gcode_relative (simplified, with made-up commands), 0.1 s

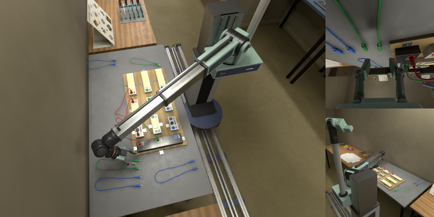R 565 -759 63, 16 64 -75, -97 24 0, 50. Base. Camera 881 -663 1096, -50 12 -86, 22 98 0

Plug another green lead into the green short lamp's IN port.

G91 G1 X0.0 Y0.0 Z-14.2 A0.5 B-0.1 C0.5 S27.7
